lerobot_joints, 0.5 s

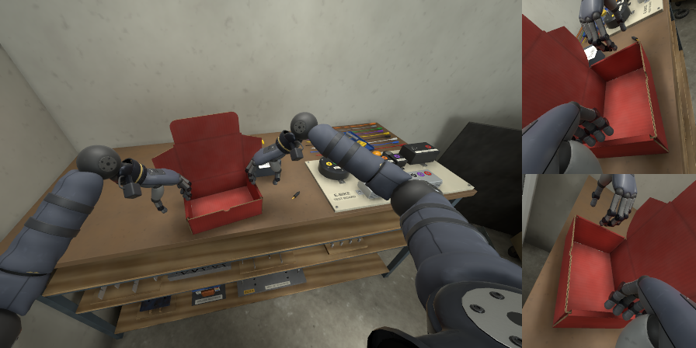R joints 59 48 -48 89 88 -75 -31, 580 -227 932, 0 0 -100, 48 88 0, 56, tips 15 11 124, 21 82 125, 4 82 125, -13 82 122, -27 85 109. L joints 58 22 -44 85 68 -81 -22, 592 52 929, 0 0 -100, -40 92 0, 56, tips 15 -11 124, 21 -82 125, 4 -82 125, -13 -82 122, -27 -85 109. Torso joints 651. Base. Head -22 40. Camera 128 -32 1373, 71 -29 -64, -38 -93 0
{"right_j1.pos": 59.4, "right_j2.pos": 48.1, "right_j3.pos": -48.2, "right_j4.pos": 89.0, "right_j5.pos": 87.7, "right_j6.pos": -74.6, "right_j7.pos": -30.7, "right_grip.pos": 59, "right_thumb_x.pos": 15.0, "right_thumb_y.pos": 11.2, "right_thumb_z.pos": 124.0, "right_index_x.pos": 21.1, "right_index_y.pos": 82.4, "right_index_z.pos": 125.2, "right_middle_x.pos": 4.0, "right_middle_y.pos": 82.3, "right_middle_z.pos": 125.2, "right_ring_x.pos": -12.6, "right_ring_y.pos": 82.4, "right_ring_z.pos": 121.6, "right_little_x.pos": -27.3, "right_little_y.pos": 85.2, "right_little_z.pos": 108.9, "left_j1.pos": 58.3, "left_j2.pos": 21.6, "left_j3.pos": -43.7, "left_j4.pos": 84.7, "left_j5.pos": 68.3, "left_j6.pos": -81.4, "left_j7.pos": -22.1, "left_grip.pos": 58, "left_thumb_x.pos": 14.8, "left_thumb_y.pos": -11.0, "left_thumb_z.pos": 124.1, "left_index_x.pos": 20.9, "left_index_y.pos": -81.9, "left_index_z.pos": 125.2, "left_middle_x.pos": 3.7, "left_middle_y.pos": -81.7, "left_middle_z.pos": 125.5, "left_ring_x.pos": -12.8, "left_ring_y.pos": -82.4, "left_ring_z.pos": 121.9, "left_little_x.pos": -27.5, "left_little_y.pos": -85.0, "left_little_z.pos": 108.8, "t1.pos": 651.4, "forward.pos": 0.0, "left.pos": 0.0, "turn_left.pos": 0.0, "pan.pos": -22.1, "tilt.pos": 40.0}

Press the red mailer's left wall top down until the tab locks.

{"right_j1.pos": 56.4, "right_j2.pos": 45.9, "right_j3.pos": -49.0, "right_j4.pos": 84.0, "right_j5.pos": 87.2, "right_j6.pos": -72.0, "right_j7.pos": -36.7, "right_grip.pos": 59, "right_thumb_x.pos": 15.0, "right_thumb_y.pos": 11.1, "right_thumb_z.pos": 124.0, "right_index_x.pos": 21.1, "right_index_y.pos": 82.2, "right_index_z.pos": 125.2, "right_middle_x.pos": 3.9, "right_middle_y.pos": 83.0, "right_middle_z.pos": 125.0, "right_ring_x.pos": -12.6, "right_ring_y.pos": 82.6, "right_ring_z.pos": 121.6, "right_little_x.pos": -27.3, "right_little_y.pos": 85.2, "right_little_z.pos": 108.9, "left_j1.pos": 54.9, "left_j2.pos": 21.2, "left_j3.pos": -44.9, "left_j4.pos": 82.7, "left_j5.pos": 66.1, "left_j6.pos": -77.4, "left_j7.pos": -23.6, "left_grip.pos": 59, "left_thumb_x.pos": 14.7, "left_thumb_y.pos": -11.1, "left_thumb_z.pos": 124.1, "left_index_x.pos": 21.6, "left_index_y.pos": -82.5, "left_index_z.pos": 125.1, "left_middle_x.pos": 3.8, "left_middle_y.pos": -82.6, "left_middle_z.pos": 125.3, "left_ring_x.pos": -12.9, "left_ring_y.pos": -82.3, "left_ring_z.pos": 121.7, "left_little_x.pos": -27.4, "left_little_y.pos": -85.1, "left_little_z.pos": 108.7, "t1.pos": 650.8, "forward.pos": 0.0, "left.pos": 0.0, "turn_left.pos": 0.0, "pan.pos": -22.1, "tilt.pos": 40.0}
